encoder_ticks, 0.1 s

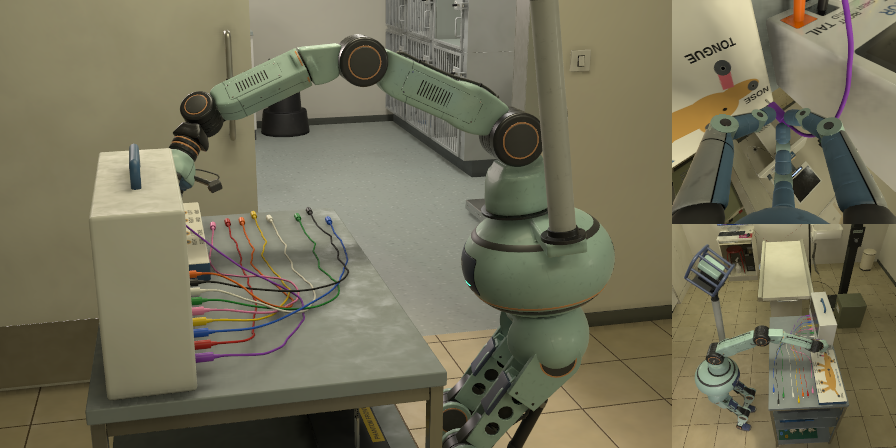R joints -9 49 56 48 46 -78, 720 261 125, 35 62 -70, 37 60 71, 10, tips 0 -19 147, 9 4 146, -9 4 146. Torso joints 272. Base. Camera 329 1868 621, 2 -95 -30, -100 -1 -1
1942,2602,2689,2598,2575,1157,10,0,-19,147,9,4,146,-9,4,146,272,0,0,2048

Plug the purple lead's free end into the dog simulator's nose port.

1943,2611,2701,2628,2558,1130,0,0,-19,147,1,3,143,-1,3,143,272,0,0,2048
